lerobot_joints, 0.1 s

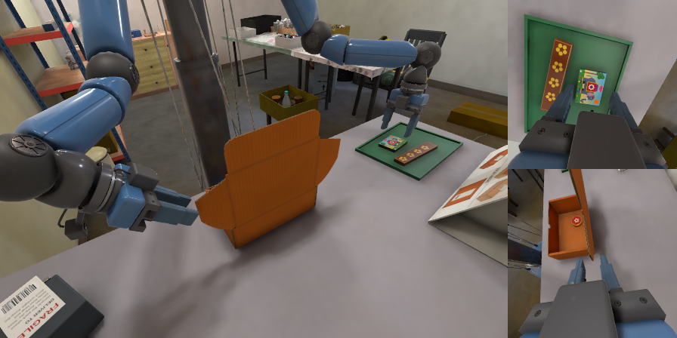R joints 23 30 66 41 -111 -104, 568 -274 191, -2 67 -74, 100 1 -1, 30. L joints 34 22 65 9 -92 -116, 488 451 66, 2 -17 -98, -99 -14 0, 68. Torso joints 792. Base. Camera 892 -288 495, -71 34 -61, 49 87 -9
{"right_j1.pos": 22.9, "right_j2.pos": 30.2, "right_j3.pos": 65.5, "right_j4.pos": 40.7, "right_j5.pos": -110.6, "right_j6.pos": -103.7, "right_grip.pos": 32, "left_j1.pos": 34.2, "left_j2.pos": 22.3, "left_j3.pos": 65.5, "left_j4.pos": 9.1, "left_j5.pos": -92.4, "left_j6.pos": -116.4, "left_grip.pos": 72, "t1.pos": 792.3, "forward.pos": 0.0, "left.pos": 0.0, "turn_left.pos": 0.0}

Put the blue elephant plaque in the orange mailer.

{"right_j1.pos": 22.9, "right_j2.pos": 30.2, "right_j3.pos": 65.5, "right_j4.pos": 40.7, "right_j5.pos": -110.6, "right_j6.pos": -103.7, "right_grip.pos": 32, "left_j1.pos": 34.1, "left_j2.pos": 23.1, "left_j3.pos": 62.5, "left_j4.pos": 9.1, "left_j5.pos": -90.1, "left_j6.pos": -116.1, "left_grip.pos": 75, "t1.pos": 792.3, "forward.pos": -0.2, "left.pos": 0.1, "turn_left.pos": 0.0}
